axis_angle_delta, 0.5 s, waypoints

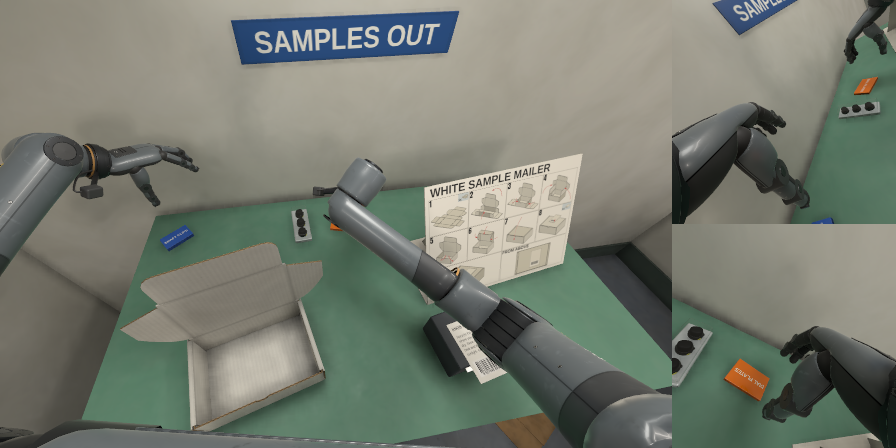R 639 -19 126, 8 -2 -100, 100 -6 8, 76, tips 17 0 124, 28 93 125, 6 93 125, -17 93 121. L 592 414 222, 25 -14 -96, -81 52 -28, 96, tips 17 12 122, 29 -104 124, 6 -105 125, -18 -105 121. Base. Head 3 50. Camera 127 4 648, 64 3 -77, 5 -100 0

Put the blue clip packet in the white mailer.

right position: 0.5 0.5 -3.1; rotation: 0.36 0.93 -0.05 0.9; gripper: 7.6; thumb: 0.0 0.0 0.0; index: 0.0 0.0 0.0; middle: 0.0 0.0 0.0; ring: 0.0 0.0 0.0
left position: -0.5 12.0 -12.8; rotation: 0.42 0.66 -0.62 15.1; thumb: 0.0 0.0 0.0; index: 0.0 0.0 0.0; middle: 0.0 0.0 0.0; ring: 0.0 0.0 0.0
base: 0.0 0.0 0.0
